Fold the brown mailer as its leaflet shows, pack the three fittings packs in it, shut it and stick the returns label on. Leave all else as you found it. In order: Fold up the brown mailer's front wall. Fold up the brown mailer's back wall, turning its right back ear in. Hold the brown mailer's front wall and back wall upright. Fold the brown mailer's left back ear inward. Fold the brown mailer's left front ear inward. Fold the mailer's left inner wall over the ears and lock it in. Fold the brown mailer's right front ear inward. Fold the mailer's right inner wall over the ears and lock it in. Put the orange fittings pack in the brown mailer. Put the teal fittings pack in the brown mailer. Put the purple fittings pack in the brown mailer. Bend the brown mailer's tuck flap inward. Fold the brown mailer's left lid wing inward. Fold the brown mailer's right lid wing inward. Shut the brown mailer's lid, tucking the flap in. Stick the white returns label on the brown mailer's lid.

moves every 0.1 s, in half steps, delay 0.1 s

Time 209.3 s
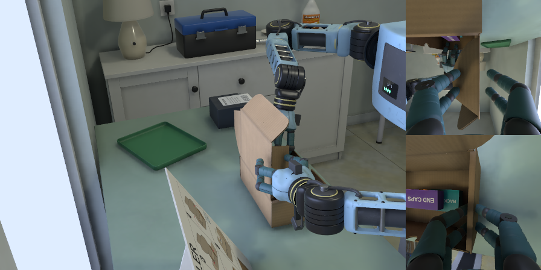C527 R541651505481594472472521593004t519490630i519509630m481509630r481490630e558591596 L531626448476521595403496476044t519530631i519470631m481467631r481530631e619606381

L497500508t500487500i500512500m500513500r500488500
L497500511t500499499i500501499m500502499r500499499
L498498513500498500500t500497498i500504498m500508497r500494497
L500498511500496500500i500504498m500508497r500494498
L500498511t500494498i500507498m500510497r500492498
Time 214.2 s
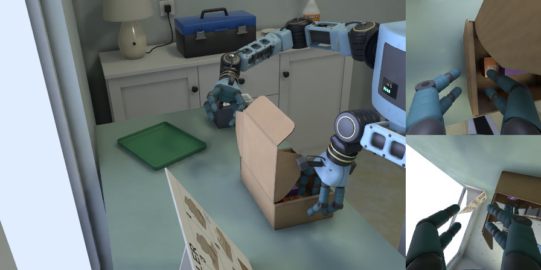C527 R504625521480528406596527488045t519469631i519531631m481531631r481469631e578596614 L555650449470594516483478596044t519530631i519470631m481470631r481530631e617598380

R460498486470538462500
hold
hold
hold
R503498497
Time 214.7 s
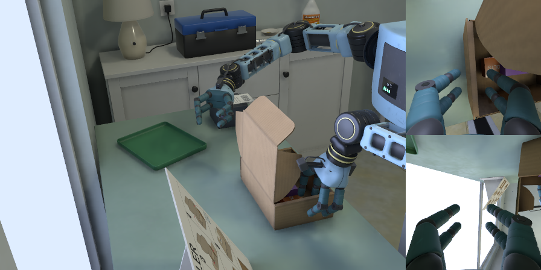C527 R496625519466519408594503466045t519469631i519531631m481531631r481469631e576597613 L555650449470594516483478596044t519530631i519470631m481470631r481530631e617598380

hold
L500500500
hold
R503496494
hold
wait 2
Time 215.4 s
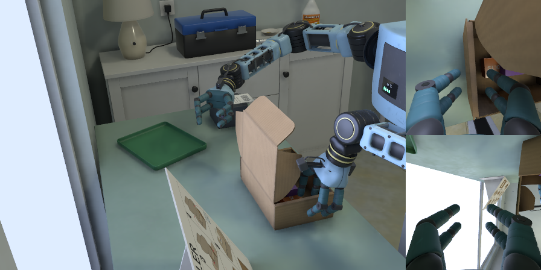C527 R497625519466519408594503466045t519469631i519531631m481531631r481469631e576597613 L554650449470594516483478596044t519530631i519470631m481470631r481530631e617598380

hold
R504498496e496494498 L510498499500498500500t500495500i500505500m500504500r500495500
R506498489499500501500 L514498498500496500500
R508498485 L514498498t500495500i500505500m500504501r500495500
R508498485 Lt500495500i500505500m500504500r500495500
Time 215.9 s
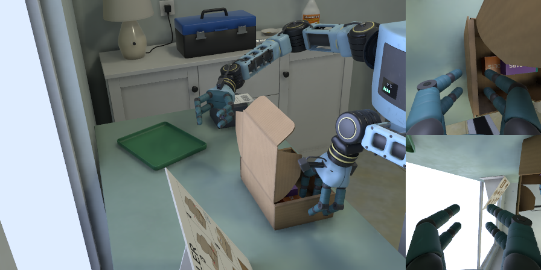C527 R497625518466519408594503466045t519469631i519531631m481531631r481469631e576597613 L555650449470594515481478596036t519526631i519474631m481473631r481527631e618598380

R508500485 L506500500500498500500t500495500i500505500m500504500r500495500
R508500485 Lt500495500i500505500m500505500r500495500
R508500485500498500500 Lt500495500i500505500m500505500r500495500
R508498485 Lt500495500i500505500m500504500r500495500
R508498485 Lt500495500i500505500m500505500r500495500
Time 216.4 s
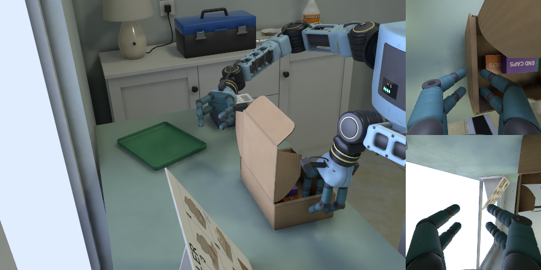C527 R498625515466519408594503466045t519469631i519531631m481531631r481469631e575597612 L556650449470594515480479596021t519518631i519480631m481479631r481520631e618598379

R509498483 Lt500495500i500505500m500505500r500495500
R509498483500498503500 Lt500495500i500505500r500495500
R509498483 Lt500495500i500505500m500505500r500495500
R512498486 Lt500495500i500505500m500504500r500495500
R519498491500504500500 L501500499t500499500i500501500m500504500r500495500
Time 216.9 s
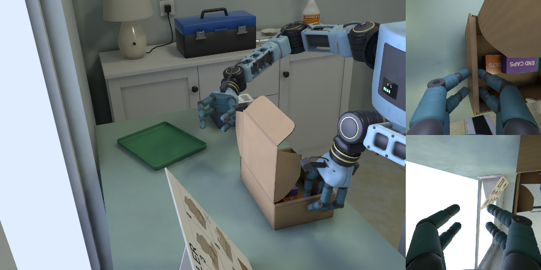C527 R500625511467518407594504467045t519469631i519531631m481531631r481469631e574598611 L556650449470594515480478596007t519511632i519487631m481486631r481512631e618598379

R540500499500508500500 L501502499m500505500r500495500
R561502507500514500500 L501506499t500494497i500509496m500507497r500493497
R581502502500512500500 L501510499t500484492i500523488m500520489r500479488
R590504491 L501512499t500476486i500535478m500532479r500468478
R580502475500490500500 Lt500475485i500537475m500535476r500466475
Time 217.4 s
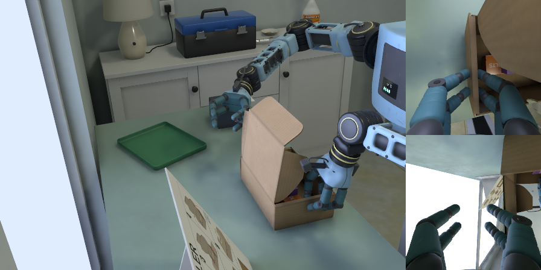C527 R509625512461518410592504461045t519469631i519530631m481529631r481469631e580597615 L556651449470594515480479596004t519509630i519489630m481489630r481509630e618599379

R562502461501472501500m500503500 Lt500476486m500534478r500467477
R540500455501454501500 Li500535476m500533478r500467476
R525500453503442500500m500503500
R513502452503434500500m500503500
R508502449506432500500e415510434
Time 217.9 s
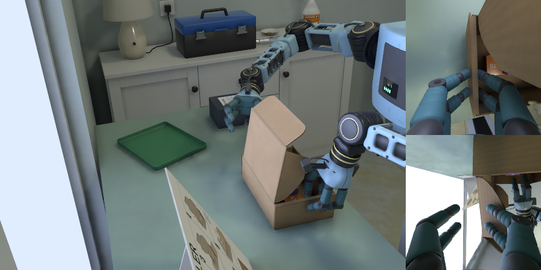C527 R519625505484518403599504484045t519469631i519530631m481528630r481469631e579597615 L556651449470594515480479596003t519509630i519489630m481489630r481509630e618599379

R504502442506434500500m500506501e411512421 L501508501
R502500438504442502500m500508501e413506414
R502500449504460502500m500508502e439506434
Rm500507502e466504460
R502498487501492501500
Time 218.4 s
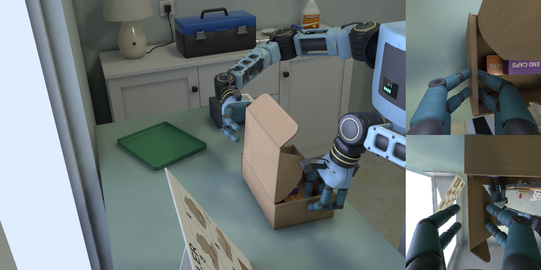C527 R521626494523521405597505525045t519469631i519530631m481534631r481469631e562599599 L556651449469594515480479596003t519509630i519489630m481489630r481509630e618598379

Rm500502500
Rm500499500
hold
R500498497t500512500i500488500m500489500r500512500
R500498494m500488500
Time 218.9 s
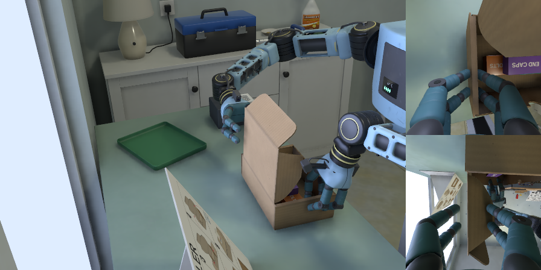C527 R521626494524521405596505526044t519470631i519530631m481534632r481470631e561600598 L556651449469594515480479596003t519509630i519489630m481489630r481508630e618598379

R500498492500502500500t500512500i500488500m500487499r500512500
R502500490t500505500i500495500m500493500r500504500
R503500489500504500500t500499500i500495500m500500499r500499500
R503500489t500504499i500493498m500492498r500507498
R503500489t500506498i500493497m500491497r500510497
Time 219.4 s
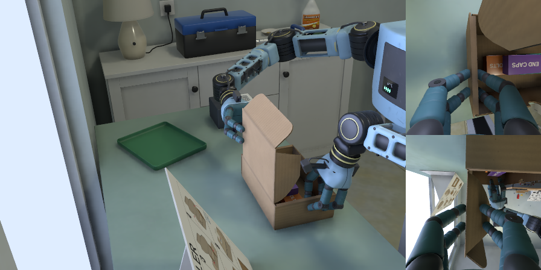C527 R521625492523521405597505524020t519481631i519517631m481524631r481479631e561600598 L556651449469594515480479596003t519509630i519489630m481489630r481508630e618598379

R503500489500502500500i500493497m500491498
R503500489500504500500t500505498i500492497m500493498
R503500489t500504498i500492497m500493498r500506498
R502500490t500504499i500492497m500493498r500506498
Rt500506499i500490497m500492498r500508498
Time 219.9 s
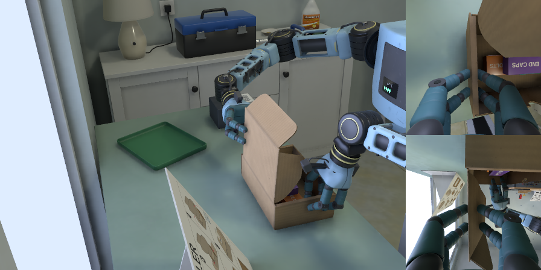C527 R521625491521521404597505523011t519486629i519513629m481517629r481486629e561600598 L556651449469594515480479596003t519509630i519489630m481489630r481508630e618598379

Rt500506499i500490497m500492498r500508498
R500498497t500507498i500489496m500492497r500509497
R500498497t500508497i500488495m500491497r500509497
Rt500508497i500488495m500491497r500509497
Rt500508497i500487494m500491497r500509497
